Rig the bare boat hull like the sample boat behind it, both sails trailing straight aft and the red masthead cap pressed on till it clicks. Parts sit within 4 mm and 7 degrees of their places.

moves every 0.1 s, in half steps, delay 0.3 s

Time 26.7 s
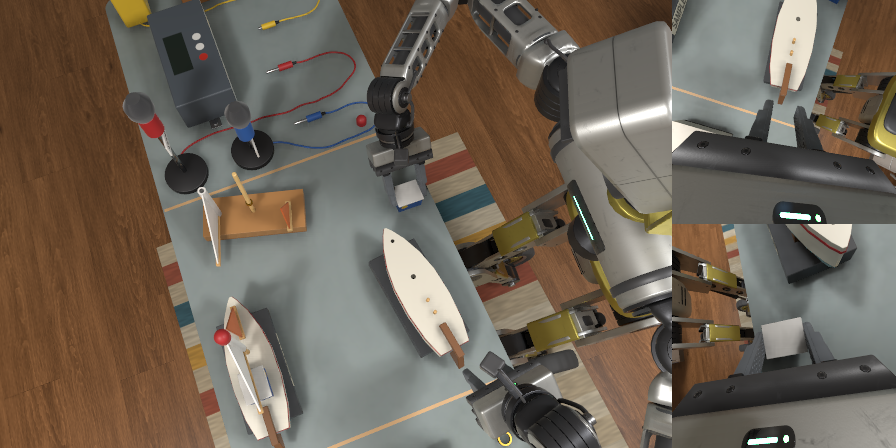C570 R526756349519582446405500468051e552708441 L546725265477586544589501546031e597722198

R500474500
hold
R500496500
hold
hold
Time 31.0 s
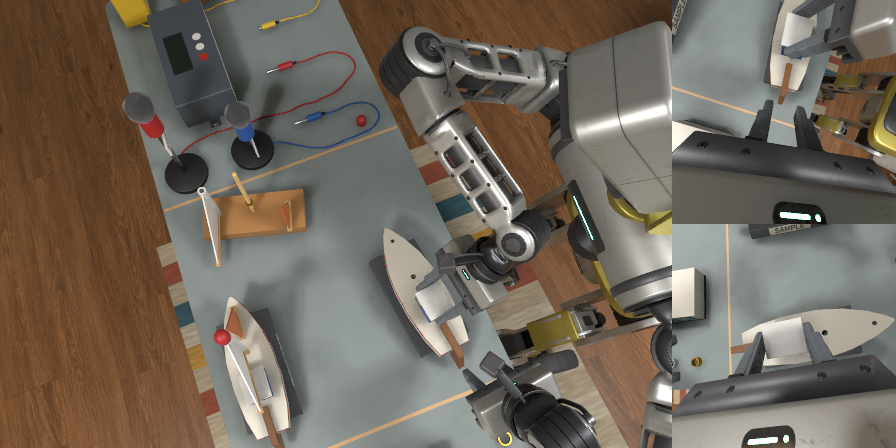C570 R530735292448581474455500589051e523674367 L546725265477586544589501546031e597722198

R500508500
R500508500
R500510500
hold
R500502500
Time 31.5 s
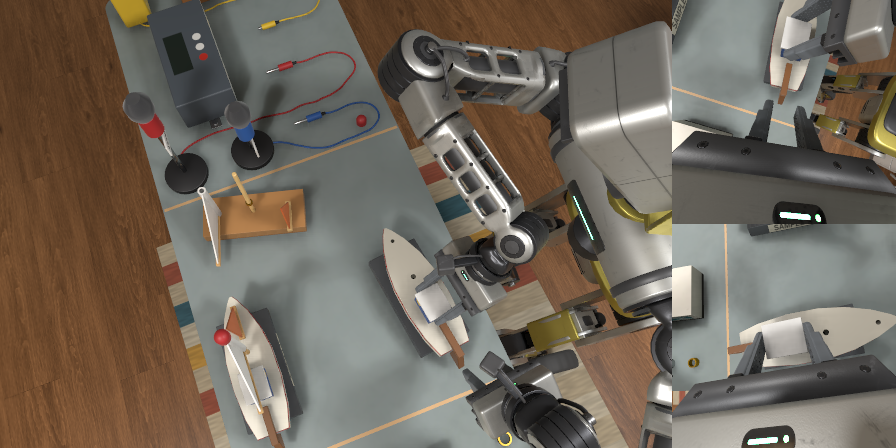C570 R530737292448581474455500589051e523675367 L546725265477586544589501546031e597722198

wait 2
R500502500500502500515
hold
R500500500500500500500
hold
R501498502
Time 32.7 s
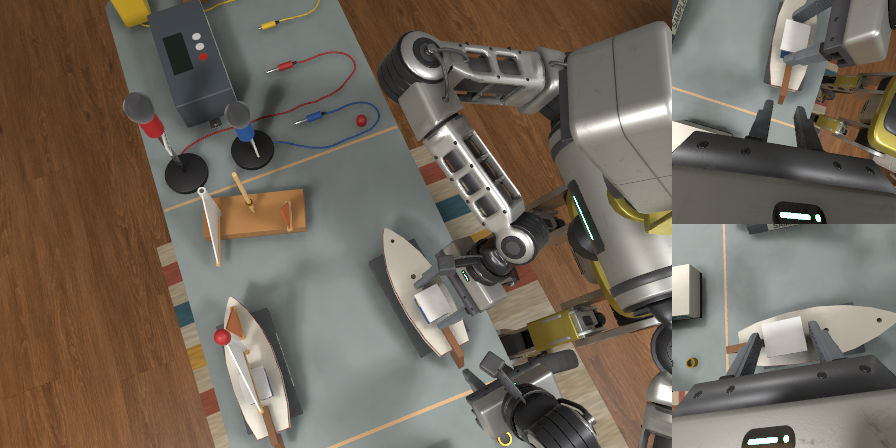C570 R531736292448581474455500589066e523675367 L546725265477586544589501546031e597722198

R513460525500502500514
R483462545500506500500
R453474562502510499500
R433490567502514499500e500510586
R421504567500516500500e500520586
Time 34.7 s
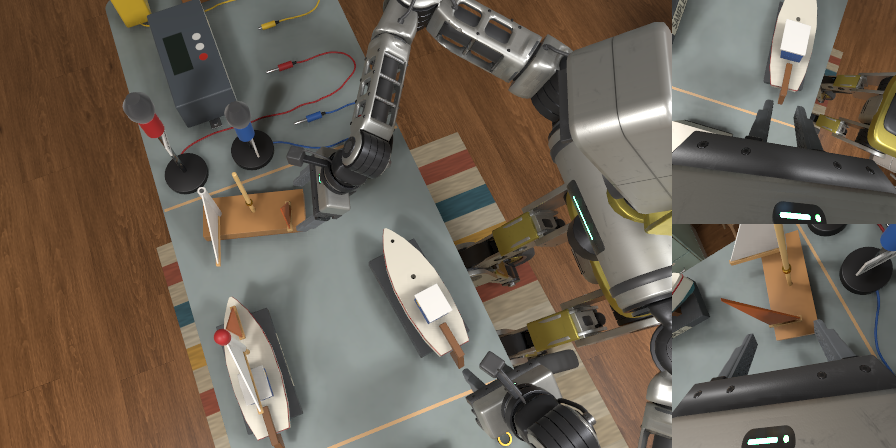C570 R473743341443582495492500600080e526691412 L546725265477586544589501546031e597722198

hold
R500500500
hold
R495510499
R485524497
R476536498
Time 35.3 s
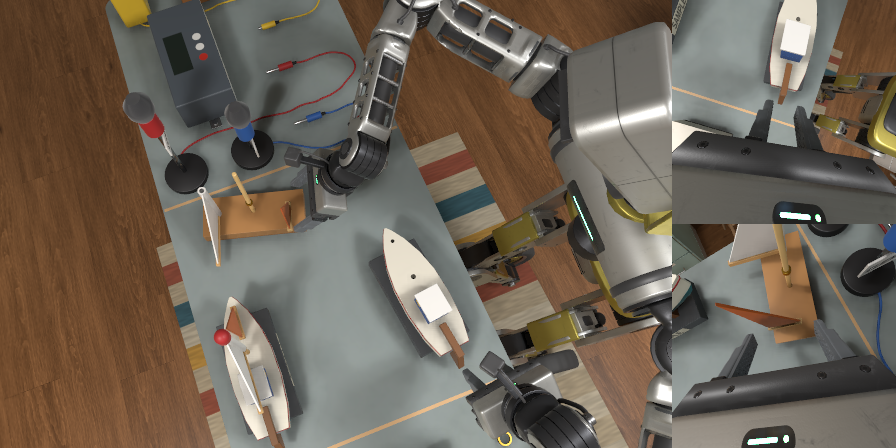C570 R472743341443582495492500600080e526690412 L546725265477586544589501546031e597722198

R474538499
R478534499
R483524499
R490514499
hold
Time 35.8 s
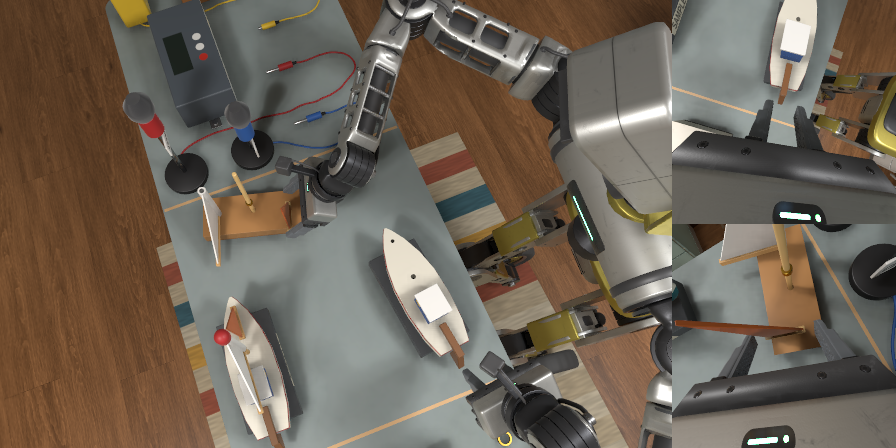C570 R467751340443582495492500600080e524694409 L546725265477586544589501546031e597722198

R500502500
R500500500500502500460
R500500500500502500460
R500500500500500500460
R500500500500500500490
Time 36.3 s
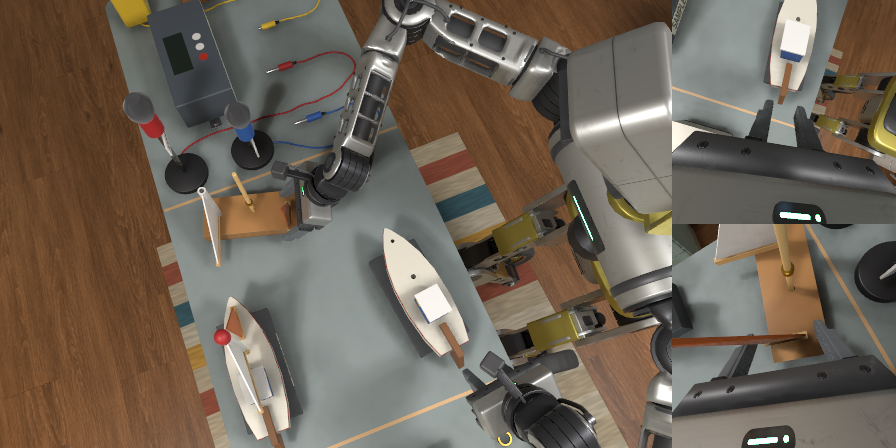C570 R466753340443582496492500600064e523695408 L546725265477586544589501546031e597722198

R500496500500500500490
R500480500500500500490
R500464500
R500458500
R500462500
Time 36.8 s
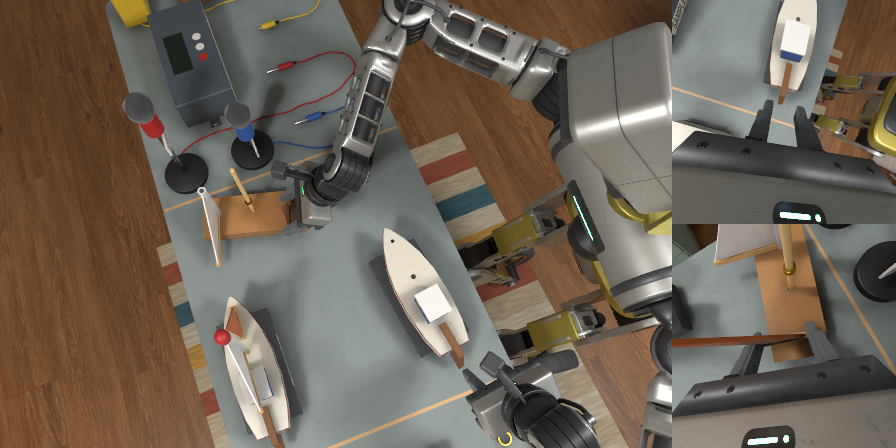C570 R465751340443582496493500600059e523695408 L546725265477586544589501546031e597722198

R500476500
R500490500
hold
hold
R510480494500496500500
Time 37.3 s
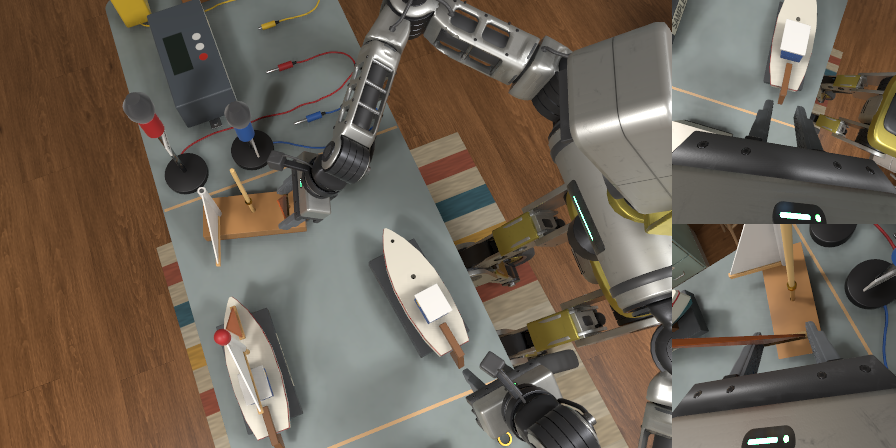C570 R466744340443582496493500600059e524692409 L546725265477586544589501546031e597722198

R527460486500492500500
R550452478500488500500
R570456468500484500500e511470503
R582464461500482500500
R588470460502482499500
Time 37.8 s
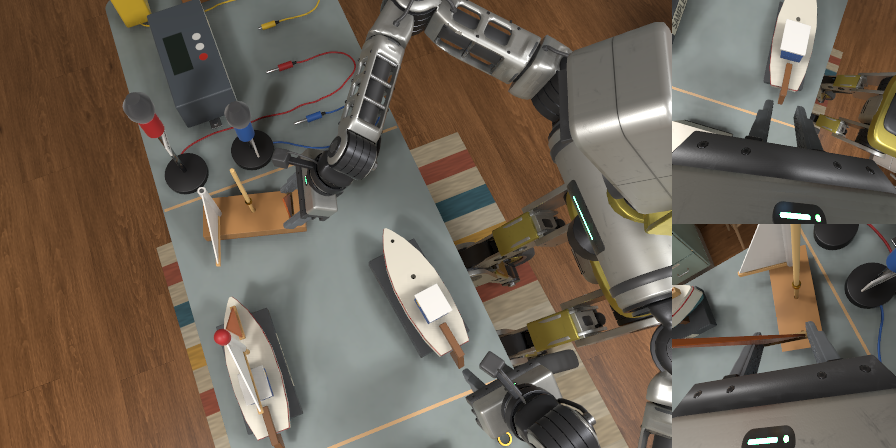C570 R471737337443582493487500599059e525689410 L546725265477586544589501546031e597722198

R589476459500482500500
R591482458500482500500
R591488458500480500500
R589496459501480497500e496476474
R584510462501482497500
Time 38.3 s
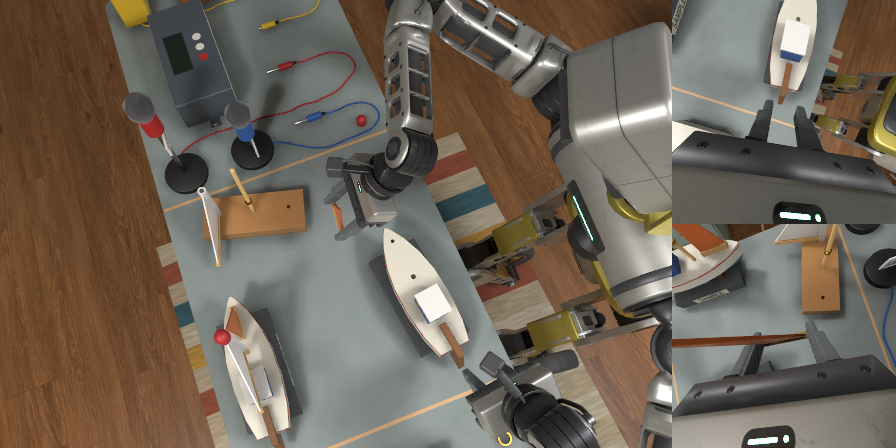C570 R496729327445582483471499596059e527683408 L546725265477586544589501546031e597722198

R575522465499484498500
R549532476500490500500
R523532489500494500500
R507520496
R502508499
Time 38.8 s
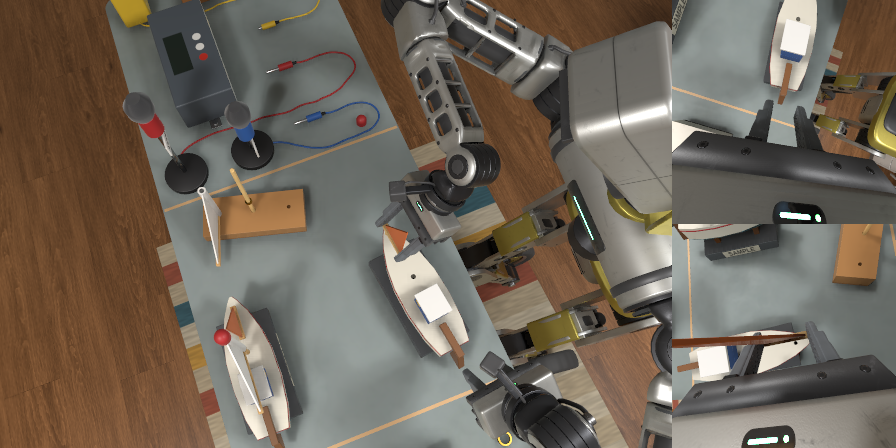C570 R516732318448582475456499590059e524679400 L546725265477586544589501546031e597722198

hold
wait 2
R498502501
R498506501
R500508500
R500508500
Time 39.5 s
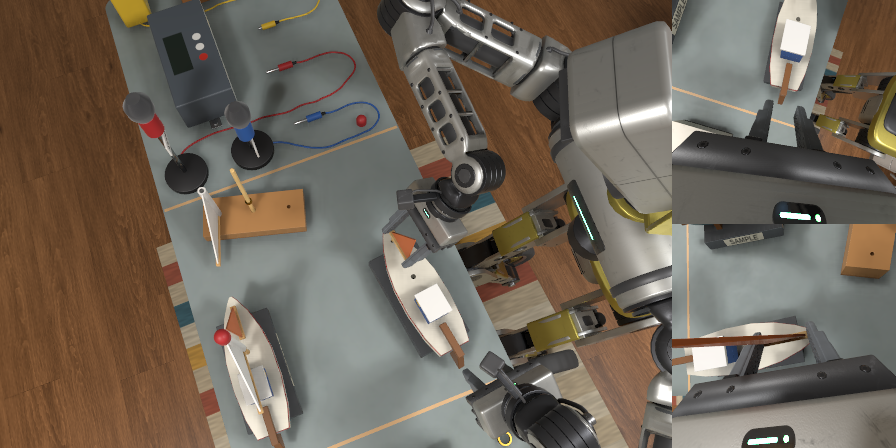C570 R517735317449582475455500589059e524681399 L546725265477586544589501546031e597722198

R500508500
R500508500
R500510500
R500510500
R500510500
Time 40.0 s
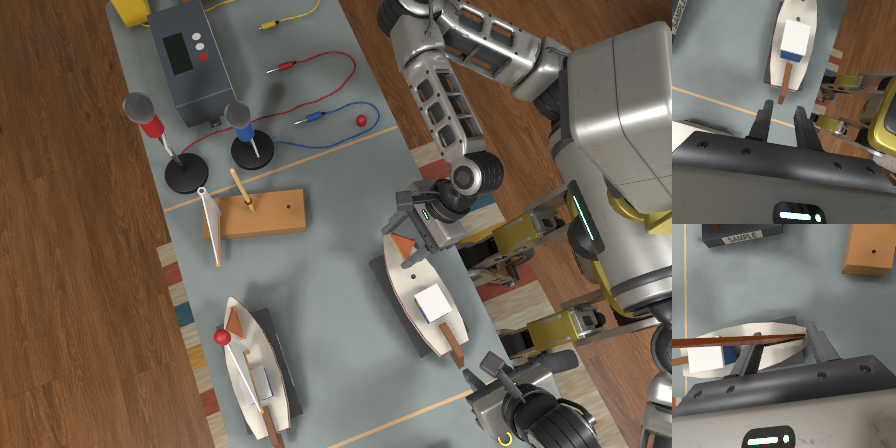C570 R517737317449582475455500589059e523682399 L546725265477586544589501546031e597722198

R500508500
R500508500
R500510500
R500510500
R500510500
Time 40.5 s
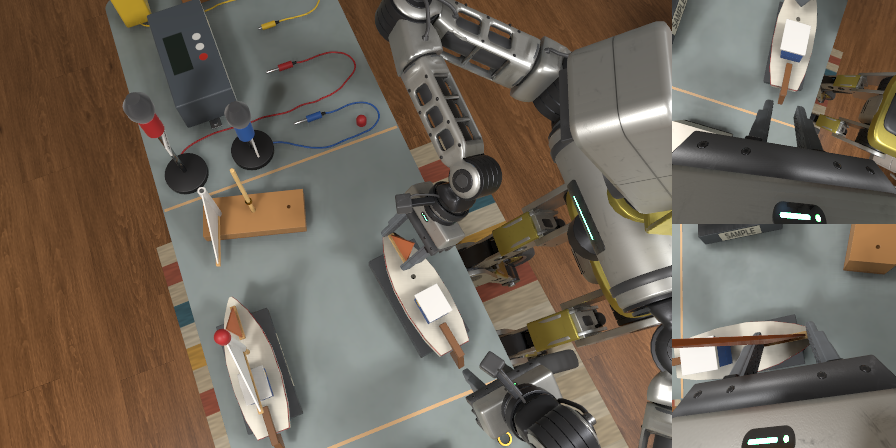C570 R517740317449582475455500589059e523683399 L546725265477586544589501546031e597722198

R500508500
hold
hold
R500502500500500500515
hold
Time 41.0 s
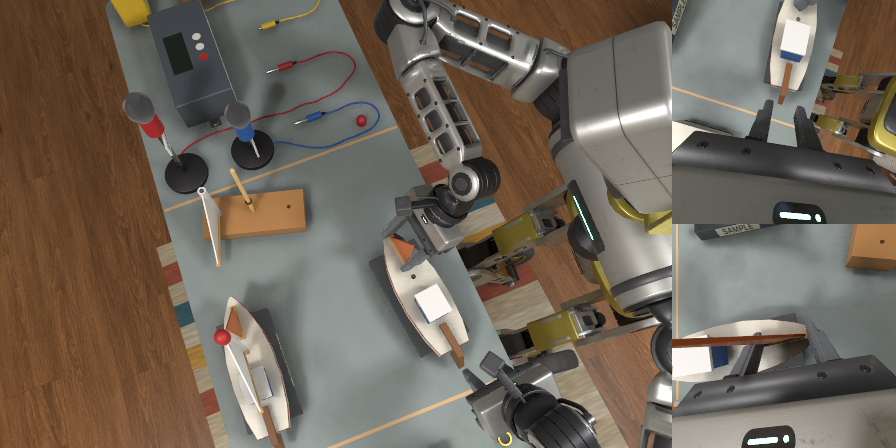C570 R517742317449582475455500589059e522685398 L546725265477586544589501546031e597722198

hold
hold
R501500502e503492501
R504496502
R508488505
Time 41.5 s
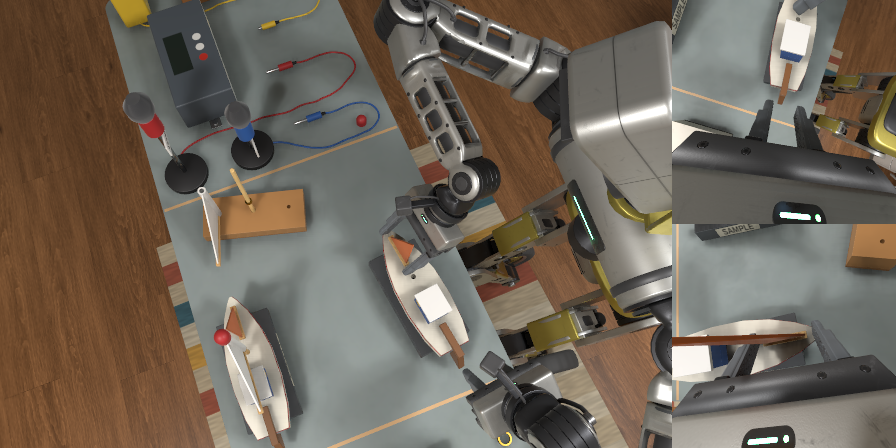C570 R517742317449582474455500589074e522685398 L546725265477586544589501546031e597722198

R513478506
R519468509
R525460511
R524448521500500500460
R516436539
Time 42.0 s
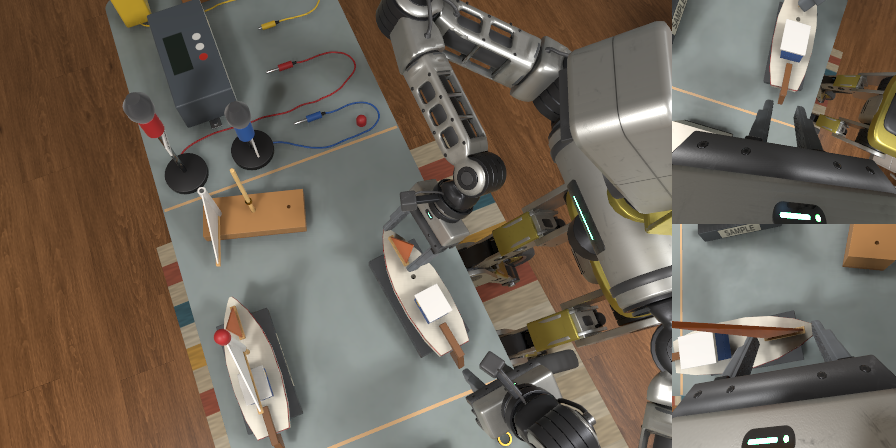C570 R520738319449582474455500589074e524681400 L546725265477586544589501546031e597722198

R500430556499500503500
R481430567498498504500
R461434567499498503500e555516589
R443440564500498504500e550522573
R429448556500498504500e540524556
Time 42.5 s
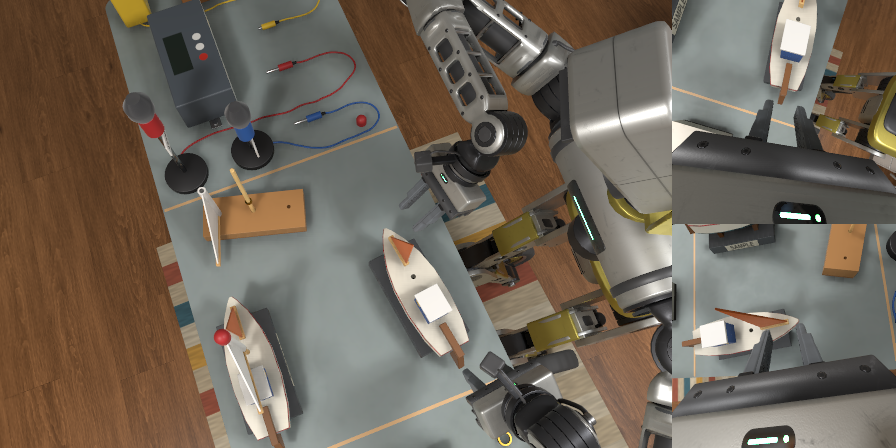C570 R522720331447581473455500589034e533678415 L546725265477586545589501546031e597722198

R418454551499498505500
R411460541
R406466534500498504500
R402474527499496505500
R397482522499498505500
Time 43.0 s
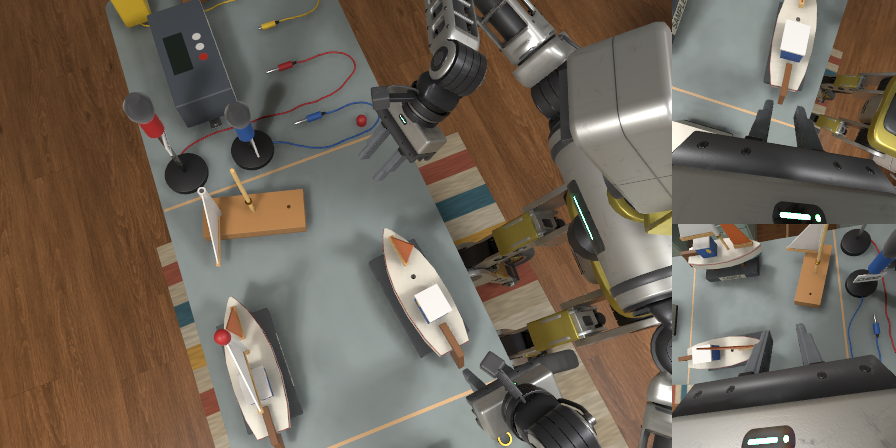C570 R502706345445579471453499588034e542684429 L546725265477586544589501546031e597722198

R394492514499498505500
R395502504499498505500e474502476
R398514497499498505500e471500471
R405528489499498505500
R423536483500498504500
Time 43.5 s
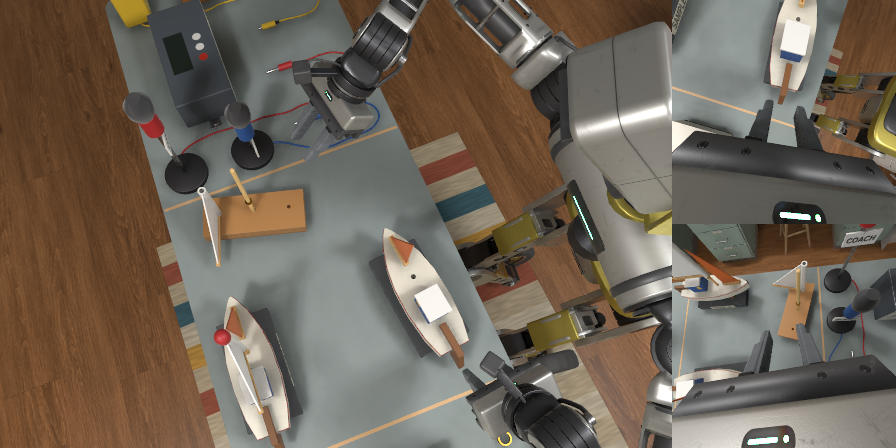C570 R473702350443576469451499587034e538686426 L546725265477586544589501546031e597722198

R448534482
R471524487
R489512493
hold
hold
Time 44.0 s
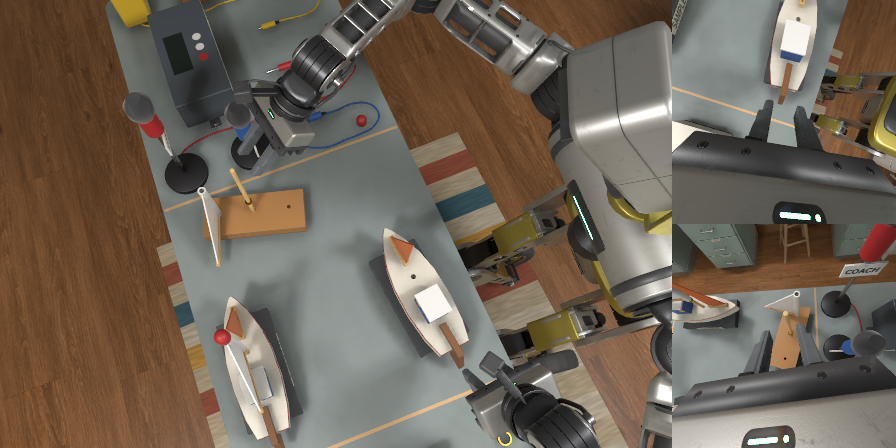C570 R455710347442575468449498586034e531689418 L546725265477586544589501546031e597722198

hold
hold
R488514495497500499500
R475528494495500499500
R470536492495500499500
R471534489
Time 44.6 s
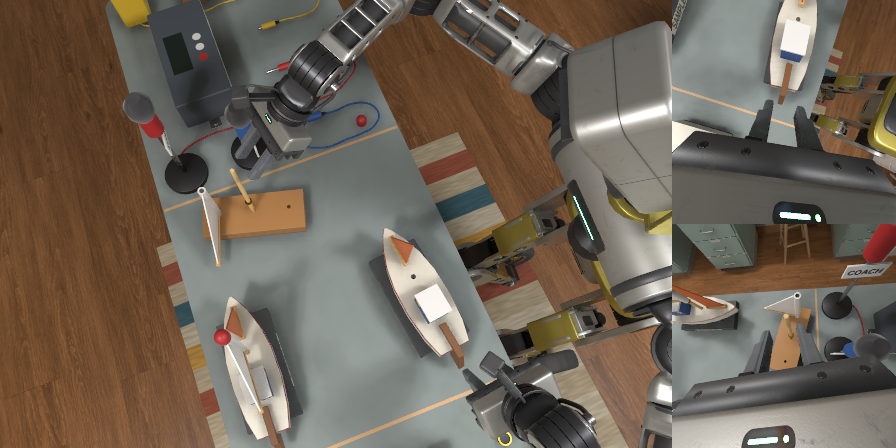C570 R454711346442574467450498586034e530689418 L546725265477586544589501546031e597722198

R478528490497500499500
R485518495
R494508497
hold
hold
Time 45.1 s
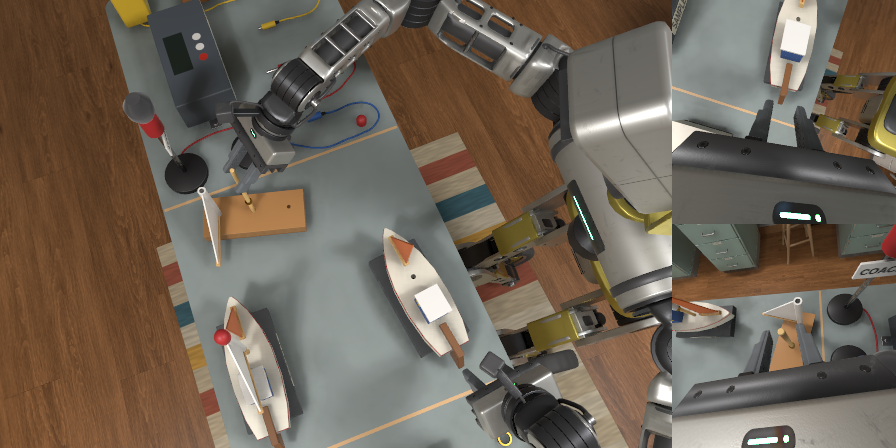C570 R448719344443574465450502586034e527693415 L546725265477586544589501546031e597722198

R500500500500500500466
hold
hold
hold
R500498500
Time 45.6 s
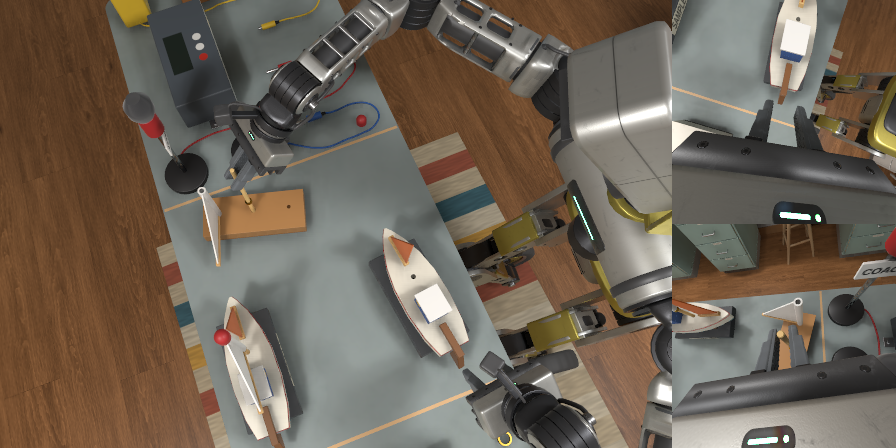C570 R447720344443574465450502586007e527693415 L546725265477586544589501546031e597722198

R500488500
R500476500
R500466500
R500460500
R500466500
R500474500
